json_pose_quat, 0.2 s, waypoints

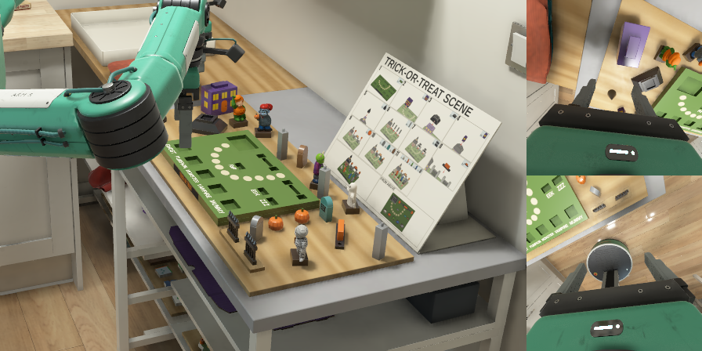R 477 -145 1073, 0 0 -100, 0 -100 0, 110. L 554 532 948, 0 0 -100, 43 -90 0, 68. Base. Camera 360 -1575 1709, 16 88 -45, 99 -16 5
{"right": {"position": [0.477, -0.145, 1.073], "rotation": [0.000, 1.000, 0.000, 0.001], "gripper": 0.110}, "left": {"position": [0.554, 0.532, 0.948], "rotation": [0.002, 0.975, 0.221, 0.000], "gripper": 0.068}, "base": [0.000, 0.000, 0.000]}

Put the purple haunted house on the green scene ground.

{"right": {"position": [0.482, -0.145, 1.071], "rotation": [0.001, 1.000, 0.000, -0.002]}, "left": {"position": [0.559, 0.532, 0.945], "rotation": [0.001, 0.975, 0.221, -0.003]}, "base": [0.039, 0.001, 0.000]}
